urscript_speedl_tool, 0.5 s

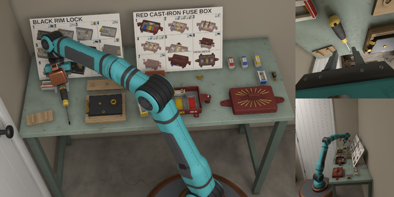R -447 1430 1199, 5 89 -46, 99 0 12, 44. Camera 1521, -3 78 62, 100 4 0

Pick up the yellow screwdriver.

speedl(in_tool([0.024, -0.004, 0.038, -0.05, -0.01, -0.11]), a=5)
rq_move(154)
